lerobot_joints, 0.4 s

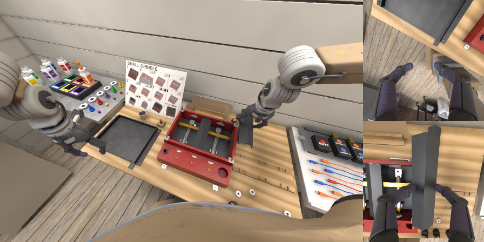R joints 114 50 -121 121 -74 -8 -82, 384 -364 1021, 23 -14 -96, -50 -87 1, 38, tips 0 -24 144, 0 30 146. L joints 125 37 -125 125 -64 15 -97, 326 270 1054, 0 0 -100, 0 -100 0, 44, tips 0 31 146, 0 -30 147. Torso joints 593. Base. Camera 93 -13 1458, 63 -10 -77, -15 -99 0
{"right_j1.pos": 114.3, "right_j2.pos": 49.6, "right_j3.pos": -120.9, "right_j4.pos": 120.7, "right_j5.pos": -74.2, "right_j6.pos": -8.3, "right_j7.pos": -82.0, "right_grip.pos": 30, "right_thumb_x.pos": 0.0, "right_thumb_y.pos": -24.4, "right_thumb_z.pos": 143.9, "right_index_x.pos": 0.0, "right_index_y.pos": 29.7, "right_index_z.pos": 145.9, "left_j1.pos": 125.5, "left_j2.pos": 37.4, "left_j3.pos": -125.5, "left_j4.pos": 125.3, "left_j5.pos": -64.3, "left_j6.pos": 15.1, "left_j7.pos": -97.2, "left_grip.pos": 35, "left_thumb_x.pos": 0.0, "left_thumb_y.pos": 31.0, "left_thumb_z.pos": 145.9, "left_index_x.pos": 0.0, "left_index_y.pos": -29.9, "left_index_z.pos": 146.6, "t1.pos": 593.3, "forward.pos": 0.0, "left.pos": 0.0, "turn_left.pos": 0.0}

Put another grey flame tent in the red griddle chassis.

{"right_j1.pos": 111.5, "right_j2.pos": 29.0, "right_j3.pos": -120.6, "right_j4.pos": 118.4, "right_j5.pos": -71.1, "right_j6.pos": -6.6, "right_j7.pos": -63.5, "right_grip.pos": 18, "right_thumb_x.pos": 0.0, "right_thumb_y.pos": 6.5, "right_thumb_z.pos": 128.5, "right_index_x.pos": 0.0, "right_index_y.pos": -18.6, "right_index_z.pos": 119.6, "left_j1.pos": 125.7, "left_j2.pos": 37.5, "left_j3.pos": -125.4, "left_j4.pos": 125.5, "left_j5.pos": -64.4, "left_j6.pos": 15.3, "left_j7.pos": -97.2, "left_grip.pos": 35, "left_thumb_x.pos": 0.0, "left_thumb_y.pos": 30.7, "left_thumb_z.pos": 146.0, "left_index_x.pos": 0.0, "left_index_y.pos": -30.9, "left_index_z.pos": 146.3, "t1.pos": 592.0, "forward.pos": 0.0, "left.pos": 0.0, "turn_left.pos": 0.0}
